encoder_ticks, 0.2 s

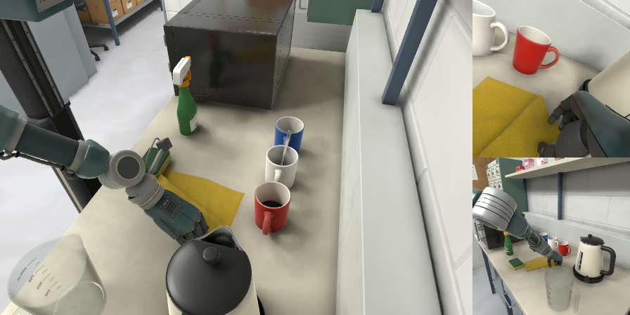R joints 70 59 -114 84 -153 23 -85, 570 -324 15, 6 18 -98, 97 -26 1, 19, tips 16 22 125, 16 69 125, 6 44 74, -10 40 66, -21 39 60. Torso joints 890. Camera 779 -685 621, -20 70 -69, 96 27 -1
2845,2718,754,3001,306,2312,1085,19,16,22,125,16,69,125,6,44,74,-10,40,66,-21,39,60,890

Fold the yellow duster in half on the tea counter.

2834,2716,762,2996,290,2313,1095,2,14,27,125,15,65,125,6,43,74,-10,40,66,-21,39,59,890
